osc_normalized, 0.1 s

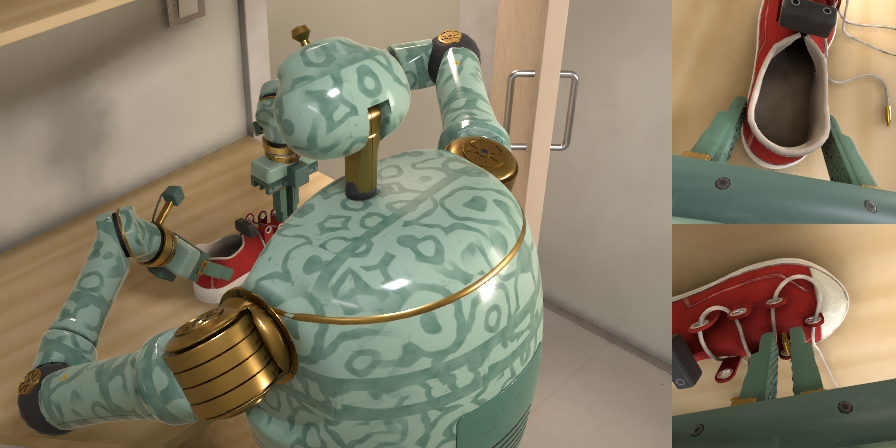R 442 -242 86, 0 1 -100, -8 -100 -1, 13. L 464 -82 59, -4 -74 -67, -100 6 0, 63. Base. Camera -557 746 1041, 55 -61 -57, -75 -66 -1

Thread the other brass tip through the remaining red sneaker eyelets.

[0.002, -0.001, -0.002, 0.000, 0.000, 0.000, 0.77, 0.000, 0.000, 0.000, 0.000, 0.000, 0.000, 0.03, 0.000, 0.000, 0.000]
